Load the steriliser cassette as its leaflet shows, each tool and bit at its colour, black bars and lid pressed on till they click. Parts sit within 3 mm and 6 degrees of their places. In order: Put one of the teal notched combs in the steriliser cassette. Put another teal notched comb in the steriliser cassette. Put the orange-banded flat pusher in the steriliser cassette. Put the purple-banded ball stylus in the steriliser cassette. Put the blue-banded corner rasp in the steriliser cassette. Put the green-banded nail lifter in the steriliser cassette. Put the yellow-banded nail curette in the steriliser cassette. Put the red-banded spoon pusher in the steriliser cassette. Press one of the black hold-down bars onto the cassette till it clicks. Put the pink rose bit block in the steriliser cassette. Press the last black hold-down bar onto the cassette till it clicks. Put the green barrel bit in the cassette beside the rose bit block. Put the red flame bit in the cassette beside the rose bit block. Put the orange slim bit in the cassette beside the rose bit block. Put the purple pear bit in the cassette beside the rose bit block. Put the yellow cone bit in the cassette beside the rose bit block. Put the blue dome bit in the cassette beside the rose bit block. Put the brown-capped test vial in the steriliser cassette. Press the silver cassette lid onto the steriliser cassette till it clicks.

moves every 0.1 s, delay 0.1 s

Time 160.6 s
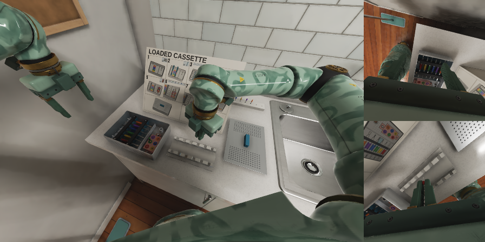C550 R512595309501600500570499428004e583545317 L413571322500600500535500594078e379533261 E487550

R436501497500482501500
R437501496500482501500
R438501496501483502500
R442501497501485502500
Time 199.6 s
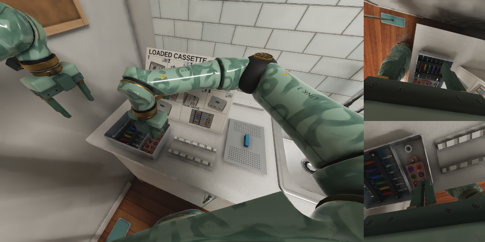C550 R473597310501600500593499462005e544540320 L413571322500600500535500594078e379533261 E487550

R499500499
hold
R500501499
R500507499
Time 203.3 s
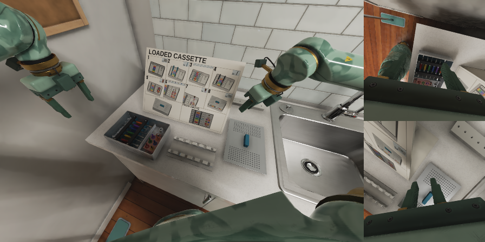C550 R564584337483595525585501552028e629535278 L412571323500600500535500594078e379533261 E487550

R523513547505480503500
R504518553505480504500
R489521554505480504500
R478521554505480505500e469500549
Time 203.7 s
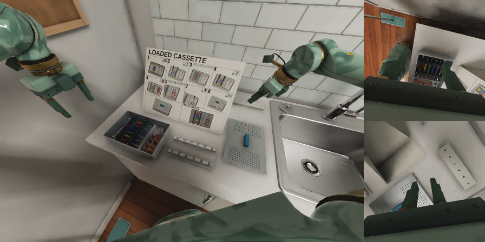C550 R574588356470592525566501575028e628536280 L412571322500600500535500594078e379533261 E487550

R470520554504481505500e461501550
R463517552504483505500
R457514546503486504500
R460509533502492502500
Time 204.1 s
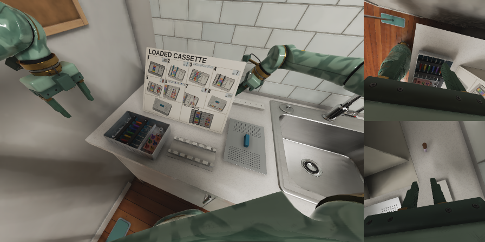C550 R565596377458588520545501590028e611537301 L412571322500600500535500594078e379533261 E487550

R467504521
R481501510
hold
hold
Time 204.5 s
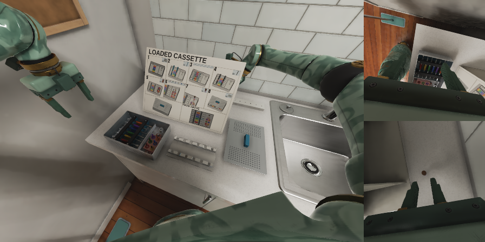C550 R550599390453587517535500594028e597540312 L413571322500600500535500594078e379533261 E487550

hold
R496505501
R493511502
R492515503
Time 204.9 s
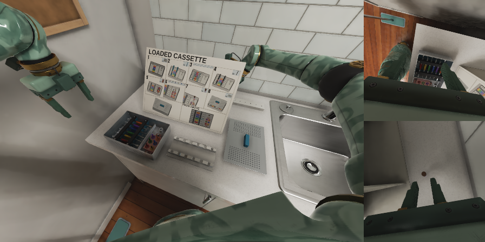C550 R549600390453587518535500594028e596541312 L413571322500600500535500594078e379533261 E487550

R491515503
R492514502
R493512502
R494510502
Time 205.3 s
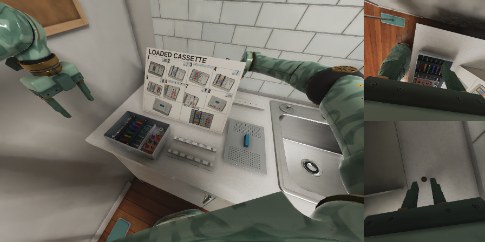C550 R545607391453587517535500594028e592544314 L413571322500600500535500594078e379533261 E487550

R496507501
R499503500
hold
R500499500500500500481
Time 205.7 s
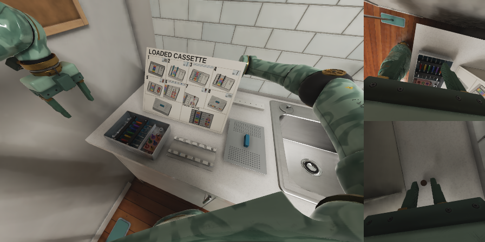C550 R544610392453587518535500594028e590546314 L413571322500600500535500594078e379533261 E487550

R499500500
hold
R500500499
hold
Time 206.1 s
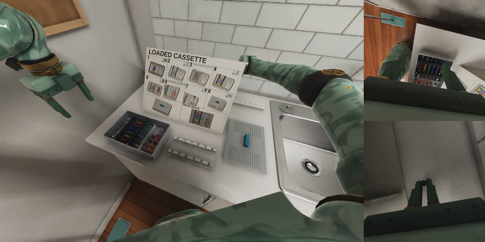C550 R543610392453587518535500594011e589546315 L413571322500600500535500594078e379533261 E487550

R501500499500500500497
hold
R500500500
hold
hold
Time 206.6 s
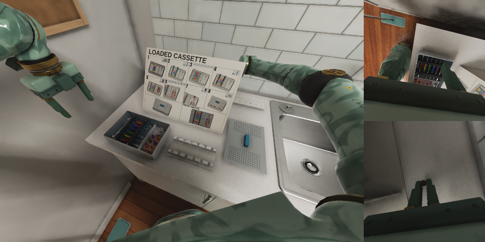C550 R544610392453587518535500594011e589546315 L413571322500600500535500594078e379533261 E487550

R500486499
R502470499
R510457495
R521453489500501500500
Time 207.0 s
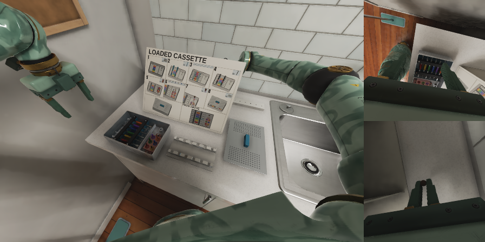C550 R544604392453587518535500594011e591543314 L413571322500600500535500594078e379533261 E487550

R535462481500507500500
R544475473500513500500
R543483461500516500500
R535486451500518501500
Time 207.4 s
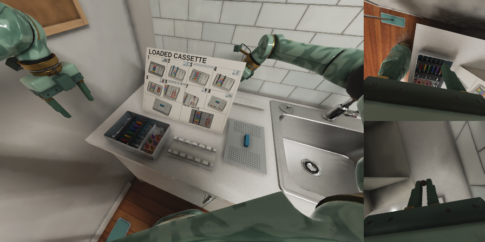C550 R558588385456587523545499589011e607535304 L412571322500600500535500594078e379533261 E487550

R525488443500519501500
R517489438499518500500
R508491437499518500500
R499493439499519500500
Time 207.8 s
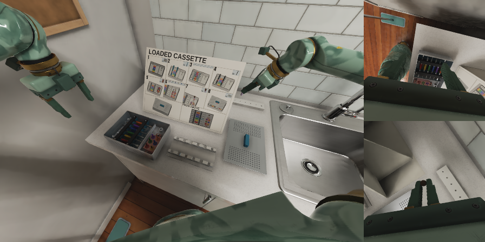C550 R569584365462586533565499576011e628535280 L412571322500600500535500594078e379533261 E487550

R482497447499519500500
R466501456499518501500
R453504468500518501500
R445507478500518500500e478487551
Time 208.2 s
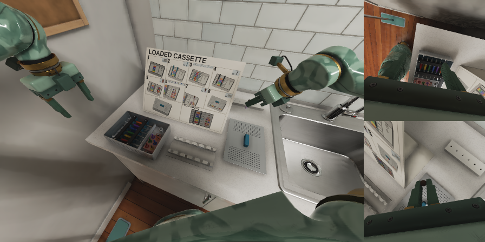C550 R563582338474586543585500552011e633538269 L412571323500600500535500594078e379533261 E487550

R440508486499518500500e461480570
R437508492499518501500e442480577
R435509496500518501500e428484574
R433510498500518501500e415490565
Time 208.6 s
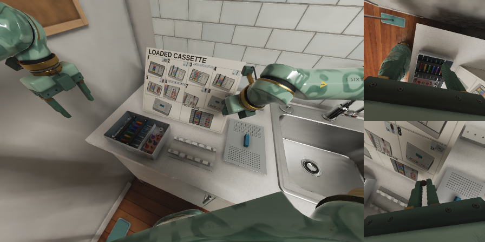C550 R538585331487587548596499526011e616530296 L413571322500600500535500594078e379533261 E487550

R433510498500518501500e410495551
R434510498500518501500e410498536
R435510497499518501500e411494521
R438510497499518500500e414495509
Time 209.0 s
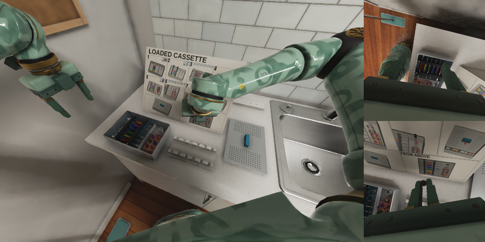C550 R509589330501586550600500498011e578527318 L413571322500600500535500594078e379533261 E487550

R441509496500517500500e420497499
R445509496500516501500
R457507497500512501500
R470505498500507501500
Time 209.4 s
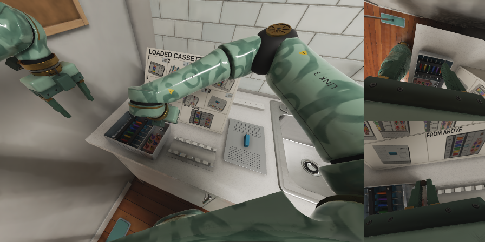C550 R483594329515587548596499471011e543527319 L413571322500600500535500594078e379533261 E487550

R485502499500503501500
hold
hold
R500499500
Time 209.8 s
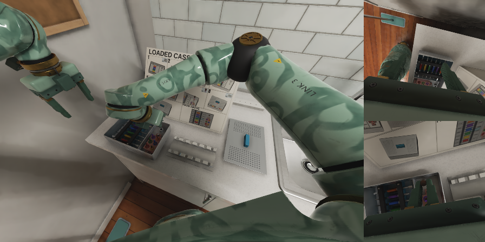C550 R475596328518587546593500464011e534529316 L413571322500600500535500594078e379533261 E487550

R500501500
R501507502
R502514503
R502516502
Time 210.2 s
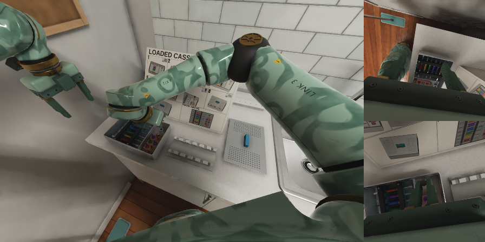C550 R475597329518587546594500465011e534530317 L413571322500600500535500594078e379533261 E487550

R501516501501500500500e498506500
R500512500e496501499
R500507500e497499499
R501504500
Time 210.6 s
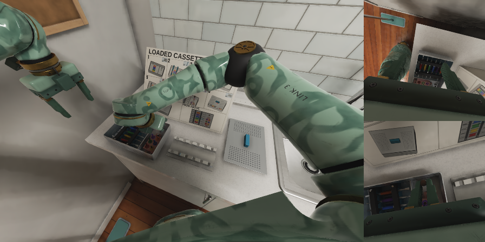C550 R476604329518586547594500465011e533532316 L413571322500600500535500594078e379533261 E487550

R501502499
R500501499
hold
hold
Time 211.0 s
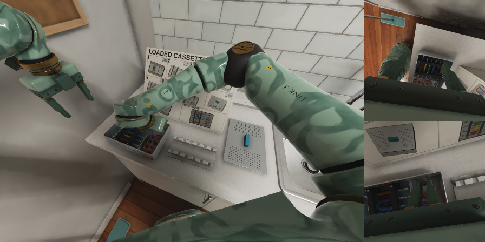C550 R476605329518586547594500465011e533533316 L413571322500600500535500594078e379533261 E487550

hold
hold
R501499500
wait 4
R501500499
R501501499
R500502499
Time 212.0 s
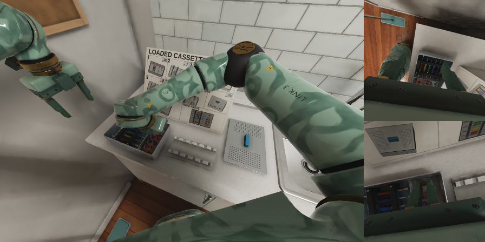C550 R476605329518586547594500465011e533533316 L413571322500600500535500594078e379533261 E487550

R500503499
R501505499
R501505500
R501505500
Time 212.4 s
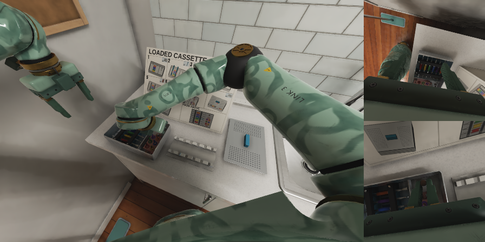C550 R476607329517586547594500465011e533534316 L413571322500600500535500594078e379533261 E487550

R501506499
R501506499
R501506499
R501505500
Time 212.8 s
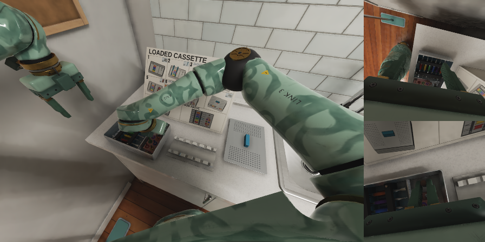C550 R476609329517586547594500465011e533535316 L413571322500600500535500594078e379533261 E487550

R501499500
hold
hold
hold
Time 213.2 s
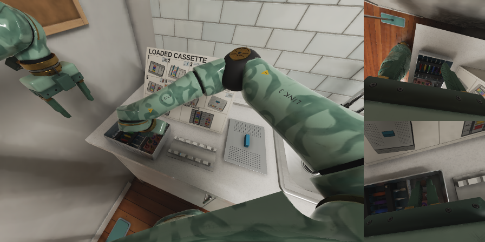C550 R476609329518586547594500465011e533535316 L413571322500600500535500594078e379533261 E487550

hold
hold
R501500499500500500509
hold
hold
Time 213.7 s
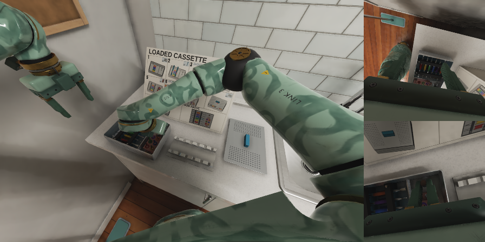C550 R476609329517587547594500465020e533535316 L413571322500600500535500594078e379533261 E487550

R500499500
R499495498
R497484491499500500500
R503475485497500501500
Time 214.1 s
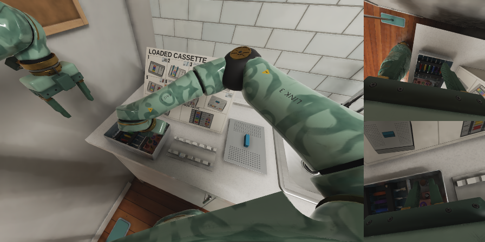C550 R476608329517586547594500465020e533535316 L413571322500600500535500594078e379533261 E487550

R522472482494500502500
R541477483492501503500
R554488488492501503500
R560497493491500502514
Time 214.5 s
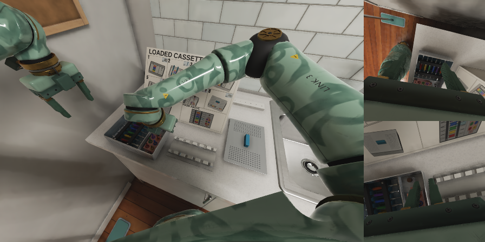C550 R484598322515590540594501465020e543528319 L413571322500600500535500594078e379533261 E487550

R561501495491500502500
R561502495491501503500
R562503495491501503500
R562503495491500502500
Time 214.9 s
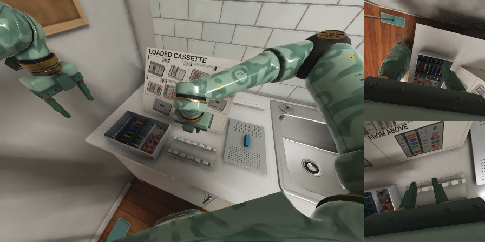C550 R513598320510596527593501465034e573529319 L413571322500600500535500594078e379533261 E487550

R562502495491500502500
R562502495491500503500
R562503495491500503500
R561503494491501502500
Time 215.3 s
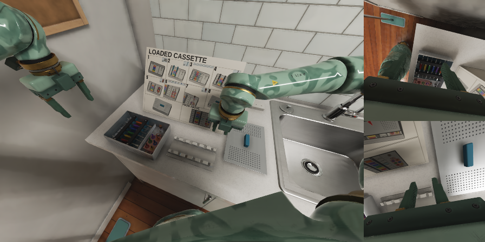C550 R540599318505599514594501465034e605531306 L413571322500600500535500594078e379533261 E487550

R559502495491501502500
R553502495492500502500
R541502496494500501500
R527501497496500500500
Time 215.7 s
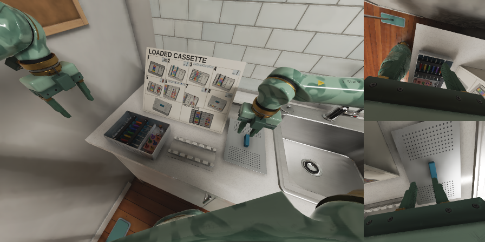C550 R563600317500600502594500465034e626535284 L412571322500600500535500594078e379533261 E487550

R513500499498500500500
hold
hold
hold
R500507498
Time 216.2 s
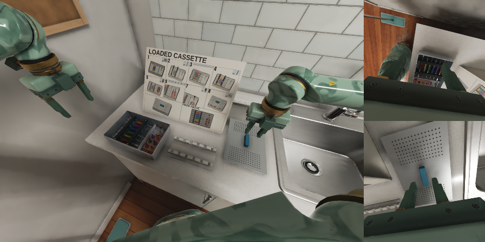C550 R568600316500600500594500465034e629537278 L413571322500600500535500594078e379533261 E487550

R499515497
R498519497
R499520498
R500519499
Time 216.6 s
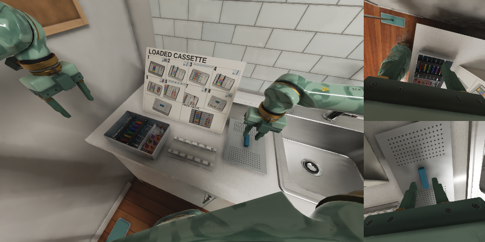C550 R568605316500600499594500465034e629538279 L413571322500600500535500594078e379533261 E487550

R500516499
R500512499
R500508499
R500504499
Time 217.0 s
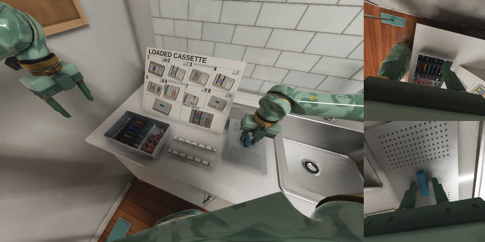C550 R568613315500600499594500465034e628539280 L413571322500600500535500594078e379533261 E487550

hold
hold
R500499500500500500466
hold
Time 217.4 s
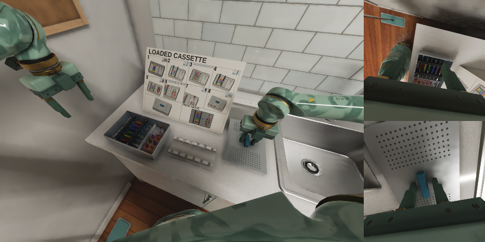C550 R568614315500600499594500465034e628540280 L413571322500600500535500594078e379533261 E487550

R500500500
hold
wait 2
R500486500
R500469499
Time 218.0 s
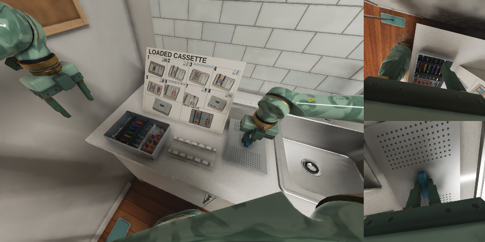C550 R568614315500600500594500465016e628540280 L413571322500600500535500594078e379533261 E487550

R501454496
R501445492
R502443485
R500446481
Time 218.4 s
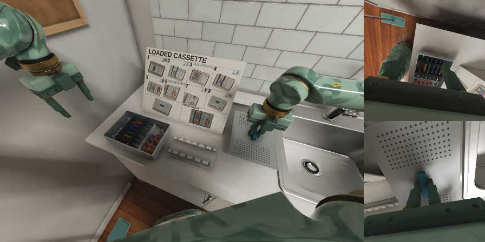C550 R568596314500600500594500465016e630537276 L413571322500600500535500594078e379533261 E487550

R484454482e495484509 Le500499500
R466465487e484476529
R455480496499497500500e474474541
R452493502499493500500
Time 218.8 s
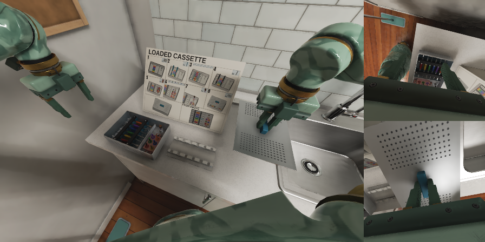C550 R564578308500600500594500465016e627530280 L412571323500600500535500594078e379533261 E487550

R452500505500483500500
R453502506500473501500
R450505508500466501500
R447507511500462501500
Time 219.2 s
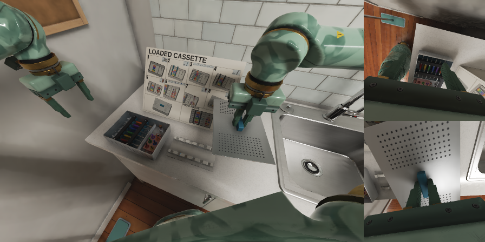C550 R541575308501600499599499489016e612522298 L413571322500600500535500594078e379533261 E487550

R446509514500461501500
R447511515500461501500
R448513516500461501500
R448513516500462502500
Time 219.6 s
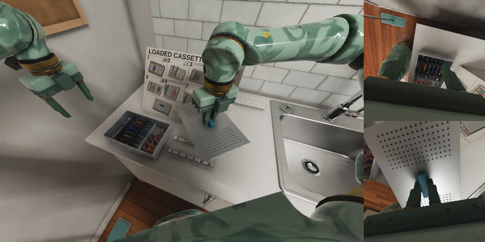C550 R519579314502600499589499545016e590520312 L413571322500600500535500594078e379533261 E487550

R449513517500462502500
R452514518501464501500
R457514516501473501500
R459512515501482501500
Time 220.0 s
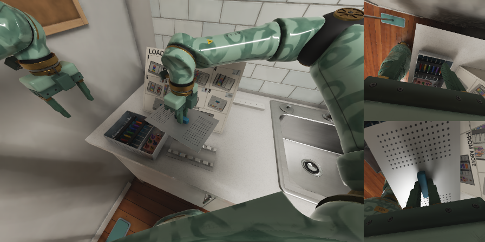C550 R499585321501600499557500582016e568521319 L413571322500600500535500594078e379533261 E487550

R456513518501491501500
R451517520
R448518522
R450517521
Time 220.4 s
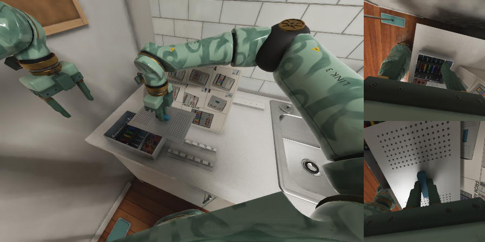C550 R478592329501600499537501593016e548525319 L413571322500600500535500594078e379533261 E487550

R460513516
R472509511
R485504506
hold
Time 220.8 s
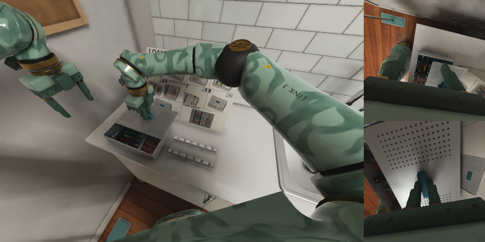C550 R460598337501600499537500593016e528532314 L413571322500600500535500594078e379533261 E487550

R499499500500500500500
hold
hold
R496499491
